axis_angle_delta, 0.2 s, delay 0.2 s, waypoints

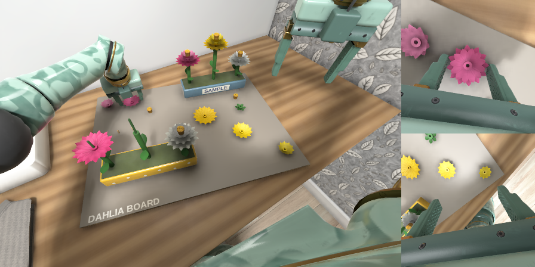R 381 -337 1031, 0 0 -100, -61 -79 0, 92. L 716 17 810, 31 0 -95, 1 -100 0, 63. Base. Head -24 54. Camera 194 -30 1228, 54 -24 -81, -41 -91 0

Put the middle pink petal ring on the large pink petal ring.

left position: -2.2 0.6 3.7; rotation: -0.13 -0.91 0.39 0.2; gripper: 6.0
base: 0.0 0.0 0.0
head: 0.2 -0.1
